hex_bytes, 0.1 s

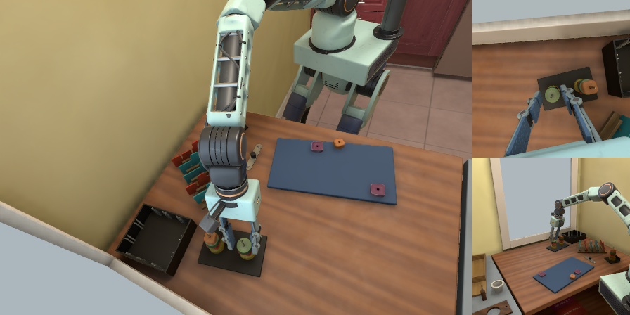R -100 600 195, -6 96 -27, -97 1 23, 46. Base. Camera 689, -15 80 59, 98 19 0

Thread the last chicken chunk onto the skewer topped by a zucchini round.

8307FD752800800800AA3800800800
